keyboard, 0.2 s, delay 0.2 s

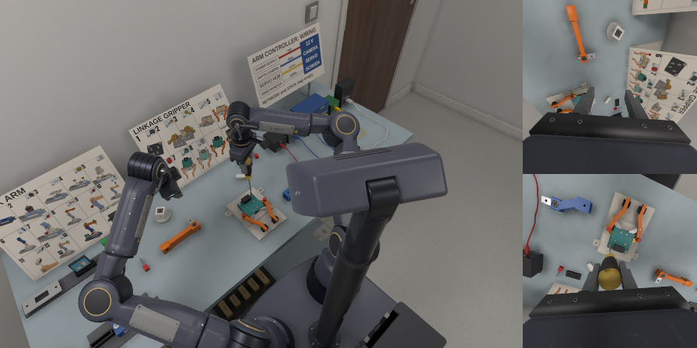R -100 808 721, 2 100 -1, -42 0 -91, 33. L -320 751 599, -2 90 43, -48 -39 79, 55. Base. Camera 1007, -5 76 65, 100 6 0

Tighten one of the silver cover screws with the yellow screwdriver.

R> e25 x33
